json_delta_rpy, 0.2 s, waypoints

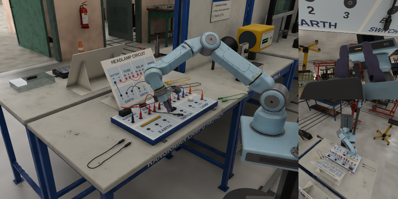R 545 127 74, -45 3 -90, -4 -100 -1, 23. Base. Camera 335 1231 666, 24 -87 -43, -96 -27 0

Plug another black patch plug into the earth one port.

{"arm": {"position": {"x": -14.0, "y": -25.9, "z": -4.6}, "rotation": {"roll": 1.0, "pitch": 13.6, "yaw": 5.6}}, "base": {"forward": 0.0, "left": 0.1, "turn_left": 0.0}}
